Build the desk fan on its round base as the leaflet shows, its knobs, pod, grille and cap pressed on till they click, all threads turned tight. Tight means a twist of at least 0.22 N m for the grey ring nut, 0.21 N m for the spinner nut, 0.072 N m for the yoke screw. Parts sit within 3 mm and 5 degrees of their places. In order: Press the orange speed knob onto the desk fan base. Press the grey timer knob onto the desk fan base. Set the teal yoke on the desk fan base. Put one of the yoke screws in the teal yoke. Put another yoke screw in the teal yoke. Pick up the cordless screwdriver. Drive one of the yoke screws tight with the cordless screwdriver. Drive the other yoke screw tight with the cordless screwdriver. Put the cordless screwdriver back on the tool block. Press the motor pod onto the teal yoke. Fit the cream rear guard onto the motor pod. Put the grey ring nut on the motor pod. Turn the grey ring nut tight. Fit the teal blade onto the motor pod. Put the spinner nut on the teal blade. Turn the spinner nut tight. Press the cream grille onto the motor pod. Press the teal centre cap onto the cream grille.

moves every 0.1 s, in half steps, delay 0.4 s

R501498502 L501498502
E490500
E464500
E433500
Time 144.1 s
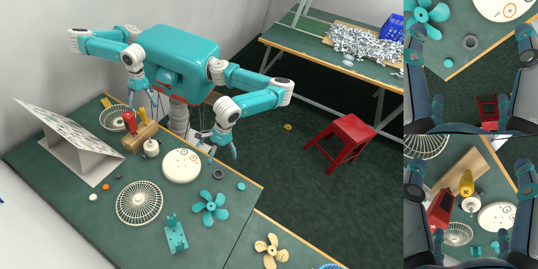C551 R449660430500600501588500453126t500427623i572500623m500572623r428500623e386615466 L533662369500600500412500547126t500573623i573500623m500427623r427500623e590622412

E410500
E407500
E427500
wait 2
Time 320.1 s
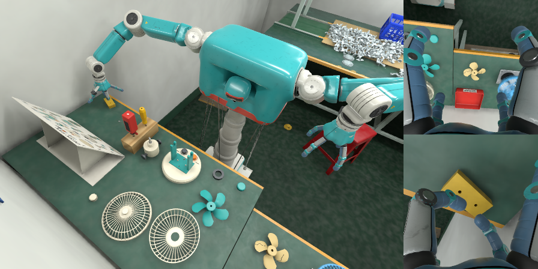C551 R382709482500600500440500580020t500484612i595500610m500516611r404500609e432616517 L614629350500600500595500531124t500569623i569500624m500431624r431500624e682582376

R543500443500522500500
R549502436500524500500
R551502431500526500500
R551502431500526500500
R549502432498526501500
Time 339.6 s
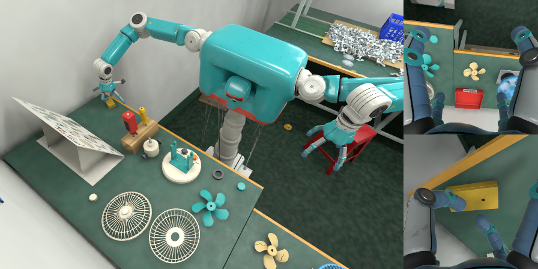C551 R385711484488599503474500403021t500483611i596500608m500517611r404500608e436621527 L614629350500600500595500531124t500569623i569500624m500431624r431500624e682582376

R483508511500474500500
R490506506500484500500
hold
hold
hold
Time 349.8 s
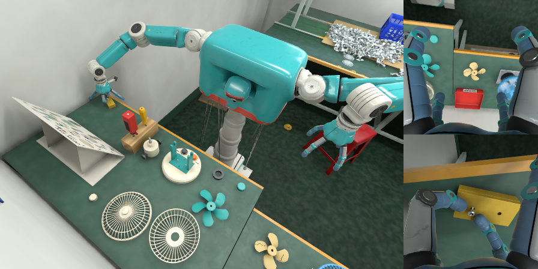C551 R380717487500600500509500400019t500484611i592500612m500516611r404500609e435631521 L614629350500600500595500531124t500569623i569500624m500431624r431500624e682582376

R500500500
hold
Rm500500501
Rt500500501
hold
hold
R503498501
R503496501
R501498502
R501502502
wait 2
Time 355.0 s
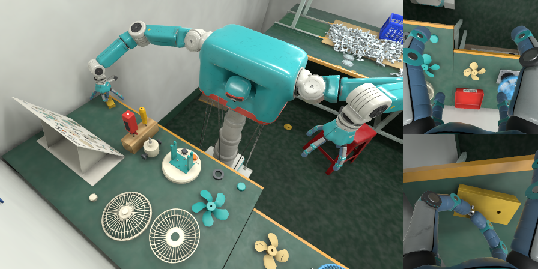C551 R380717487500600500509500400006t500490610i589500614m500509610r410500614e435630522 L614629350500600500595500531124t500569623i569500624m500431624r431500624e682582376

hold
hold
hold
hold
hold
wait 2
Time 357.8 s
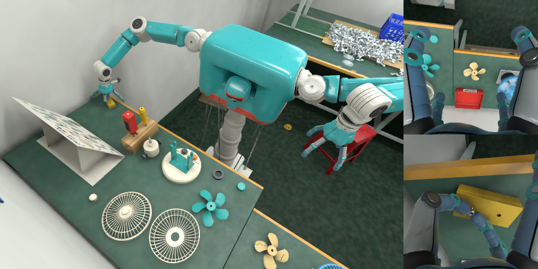C551 R380717487487599498509500400006t500490610i589500614m500509610r410500614e436627526 L614629350500600500595500531124t500569623i569500624m500431624r431500624e682582376

Rm500504501
hold
Rt500498501
hold
Rm500501501
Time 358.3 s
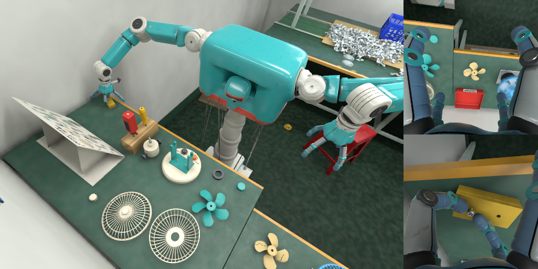C551 R380718487487599498509500400017t500485610i589500614m500515610r410500614e436627526 L614629350500600500595500531124t500569623i569500624m500431624r431500624e682582376

hold
hold
R500496500
hold
R500498500
R501500502t500501500m500499500
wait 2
R500500500t500501500
hold
Rt500503501i507500494m500497501r493500495
Rt500504501m500496501
Rt500504501i506500495
Rt500504501m500496501
Rt500504501m500496501
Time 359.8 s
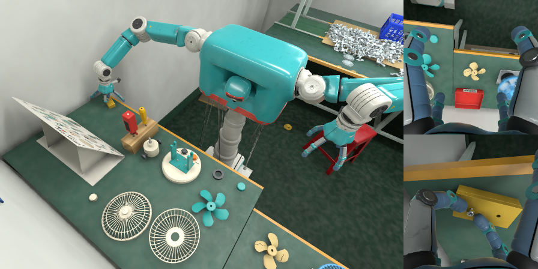C551 R380718487487599498509500400015t500486610i590500613m500514610r409500613e436627526 L614629350500600500595500531124t500569623i569500624m500431624r431500624e682582376

Rt500499500m500499500
Rt500500499i498500502m500499498r502500502
Ri496500503r504500503
Rt500502499i496500504m500498499
Ri496500503
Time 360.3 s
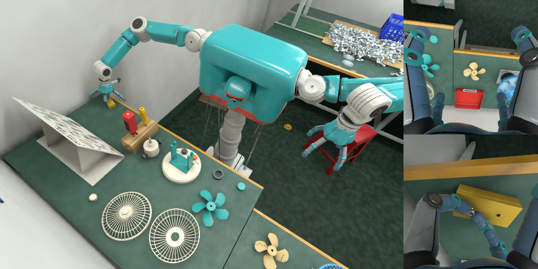C551 R380717487487599498509500400006t500491611i596500608m500510612r404500609e436627526 L615629350500600500595500531124t500569623i569500624m500431624r431500624e682582376

Ri497500503r502500502
hold
hold
Rt500501500i501500499
R501498502r499500499
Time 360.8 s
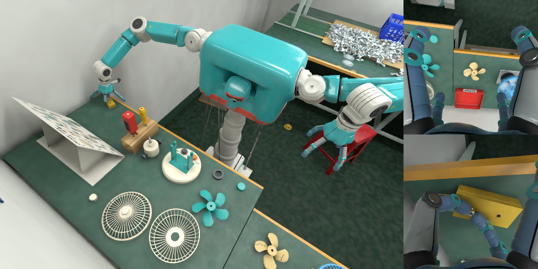C551 R380718487487599498509500400006t500490610i592500612m500509610r408500612e436627526 L614629350500600500595500531124t500569623i569500624m500431624r431500624e682582376

R501496502
R500494500
R500494500r501500500
R500494500
hold
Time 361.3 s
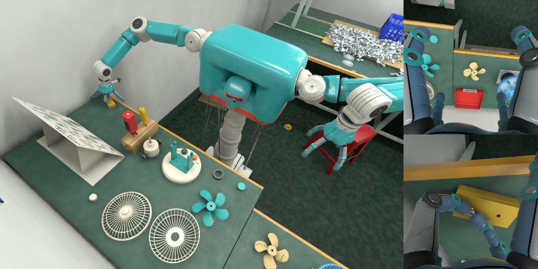C551 R380717487487599498509500400006t500490611i590500614m500510611r409500613e436627526 L614629350500600500595500531124t500569623i569500624m500431624r431500624e682582376

hold
hold
hold
hold
hold
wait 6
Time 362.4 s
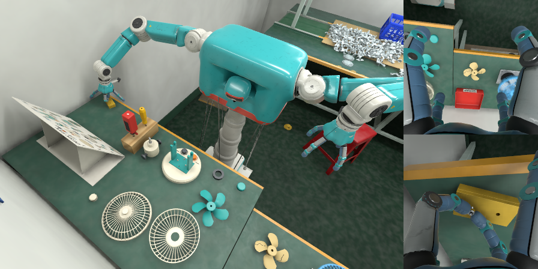C551 R380717487487599498509500400006t500490611i590500614m500510611r410500613e436626526 L614629350500600500595500531124t500569623i569500624m500431624r431500624e682582376

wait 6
R500490500 Lt500491500i493500500m500507500r507500500
R500482500 Lt500487500i489500500m500511500r511500500
R501476502 Li490500499m500510499r510500499
R504472500 Lt500493499i490500499m500510499r510500499
R510454494 Lt500496499i490500499m500510499r510500499
R519434488 Lt500496500i488500500m500512500r512500500
R540422477 Lt500495500i489500500m500511500r511500500
R561418466499500498500 Lt500493500i495500500m500505500r505500500
R575422456497500497500 Lt500492500i496500500m500504500r504500500
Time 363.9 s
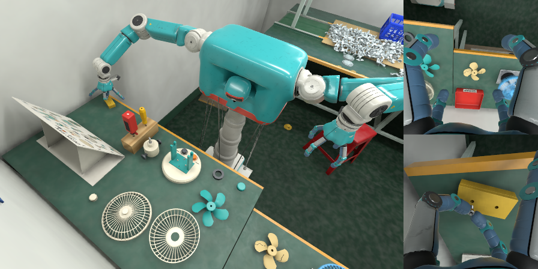C551 R381711486487599498509500400006t500490611i590500614m500510611r410500613e437621528 L614629350500600500595500531097t500555623i556500623m500444623r444500623e682582376

R581432451496502495500 Lt500502500
R587440448497510493500 Lt500494500i483500498m500517498r517500498
R591446447498522490500 Lt500497500i499500500m500501500r501500500
R595452447497538488500 Lt500489499i488500498m500512498r512500498
R597458446498552486500 Lt500498500i506500501m500494501r494500501
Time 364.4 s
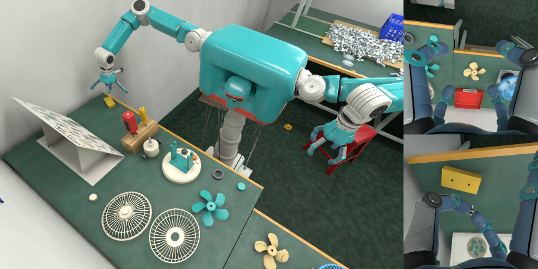C551 R395691478488599497509498400006t500490611i590500614m500510611r410500613e440602531 L614629350500600500595500531078t500546623i545500623m500455623r455500623e682582376

R598464448501558487500
R599470448502558488500
R602474449504558488500e476542473 Li504500500m500496500r496500500
R601480447506558489500e469552457
R602486444507558491500
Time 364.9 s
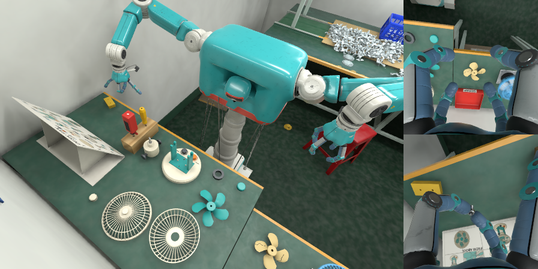C551 R421678463497600498476498403006t500490611i590500614m500510611r410500613e440600530 L614629350500600500595500531064t500541623i537500623m500463623r463500623e682582376

R601490440508560492500
R597494436509560496500
R594498430512558497500
R589500422513558499500
R581500414513558499500
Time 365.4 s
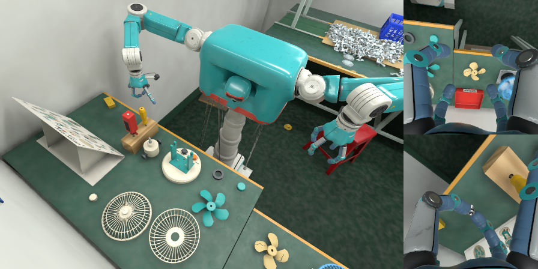C551 R449673448506600503430507429006t500490611i590500614m500510611r410500613e432616516 L614629350500600500595500531071t500542623i542500623m500458623r458500623e682582376

R574500406513558501500e513520360
R567500401514558503500e522500365
R559498397513558505500e534486369
R551500394514556507500e542482378
R546502392514556507500e552490387
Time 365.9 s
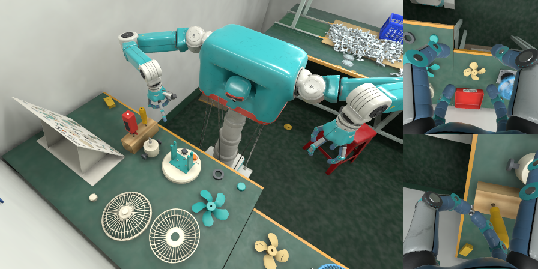C551 R473673428511599511404514475006t500490611i590500614m500510611r410500613e430630479 L614629350500600500595500531071t500542623i543500623m500457623r457500623e682582376

R543506391514556507500e561498397
R539514391514554507500
R532524395511550506500
R523546421506530504500
R513566449501510502500
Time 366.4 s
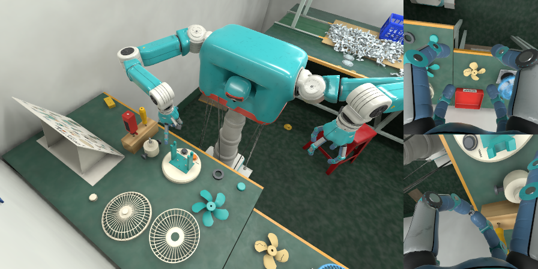C551 R488674399513597519405507529006t500490611i590500614m500510611r410500613e443627446 L614629350500600500595500531071t500542623i543500623m500457623r457500623e682582376

R505578476
R500580496
R499572503
R499558503500500500500
R500532500
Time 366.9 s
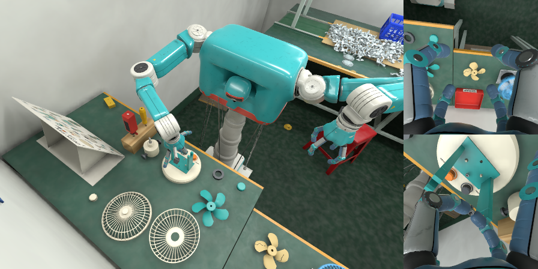C551 R494686377515596523417499556006t500490611i590500614m500510611r410500613e458633432 L614629350500600500595500531071t500542623i543500623m500457623r457500623e682582376

hold
R501498502
hold
R501502502
R503518501
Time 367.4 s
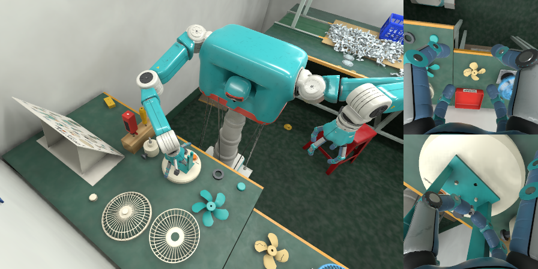C551 R494701377515596523417500556006t500490611i590500614m500510611r410500613e460640432 L614629350500600500595500531071t500542623i543500623m500457623r457500623e682582376

R505534502
R505536502
R503530501498502501500
R500522500
R498516501
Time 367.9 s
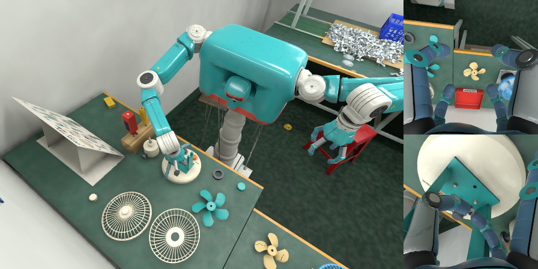C551 R495704377515596523417500556006t500490611i590500614m500510611r410500613e461642432 L614629350500600500595500531071t500542623i543500623m500457623r457500623e682582376

hold
R503500501
hold
hold
R500500500502498499500
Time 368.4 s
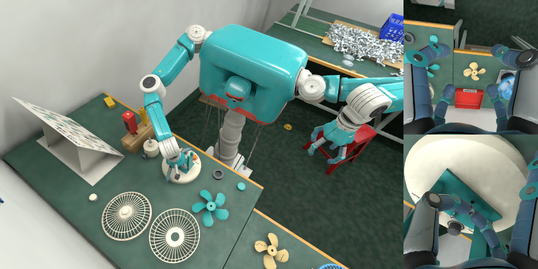C551 R495711377515596522417500556006t500490611i590500614m500510611r410500613e463645433 L614629350500600500595500531071t500542623i543500623m500457623r457500623e682582376

R500502500
hold
hold
hold
R500500500
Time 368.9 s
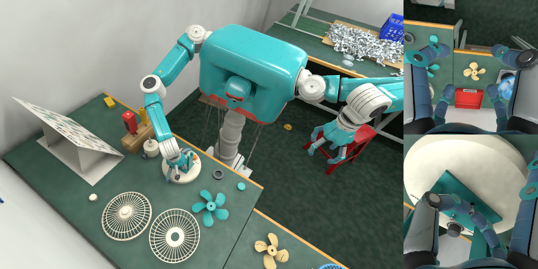C551 R495712377515596523417500556006t500490611i590500614m500510611r410500613e464645432 L614629350500600500595500531071t500542623i543500623m500457623r457500623e682582376

R500502500
hold
hold
R501498502
hold
hold
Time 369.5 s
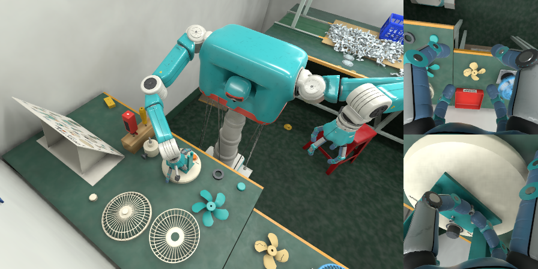C551 R495713377515596523417500556006t500490611i590500614m500510611r410500613e464646432 L614629350500600500595500531071t500542623i543500623m500457623r457500623e682582376

R501500502
R503502503
R503502503
R503500503
R503500503
Rt500502499r501500501
hold
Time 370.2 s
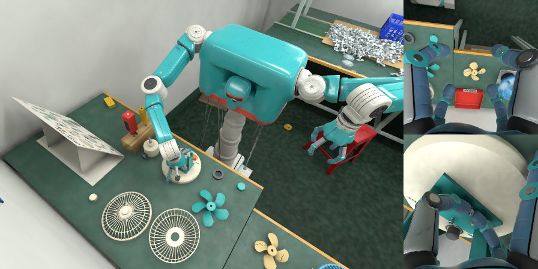C551 R495714377515596523417500556006t500490611i590500614m500510611r410500613e464646432 L614629350500600500595500531071t500542623i543500623m500457623r457500623e682582376

hold
Rt500501500i501500499m500499500
Rt500499500i501500500m500499500r499500499
Rt500498500m500501500
Rt500497500i501500499m500503500
Rt500496500m500504500
Rt500496500i499500501m500504500
Ri498500502
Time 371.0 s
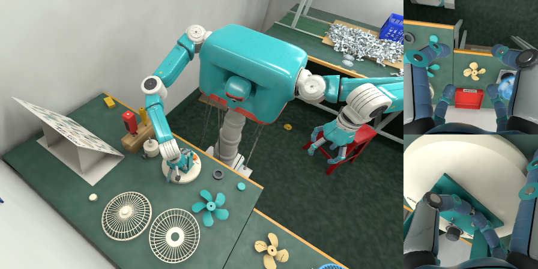C551 R495714378515596523417500556007t500491611i589500614m500510611r410500613e464646432 L614629350500600500595500531071t500542623i543500623m500457623r457500623e682582376

Ri499500501
Ri501500500
hold
hold
hold
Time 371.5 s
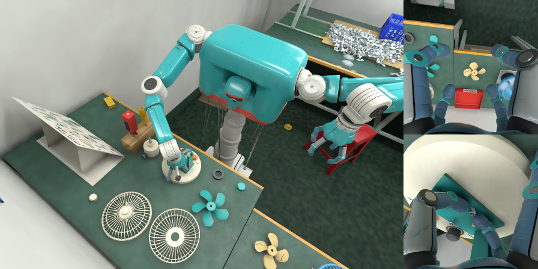C551 R495714378515596523417500556015t500486611i589500615m500514611r409500613e464646432 L614629350500600500595500531071t500542623i543500623m500457623r457500623e682582376

R497488499
R496472495e494482496
R494452490i504500497r498500499e491470493
R489434485r496500497
R486418482501494497500i506500495r496500497
R481406480503482497500r497500497
R469408478503466497500i504500497
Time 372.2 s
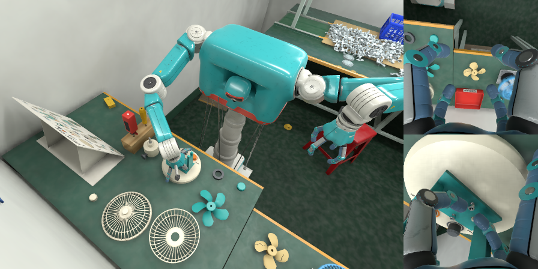C551 R494709376515596523417500556016t500485611i589500615m500515611r409500612e463643432 L614629350500600500595500531071t500542623i543500623m500457623r457500623e682582376

R457420481502450495500r498500499
R442444490499442492500i502500498
R427468496494440492500
R418478502488442492500
R421474503482442492500
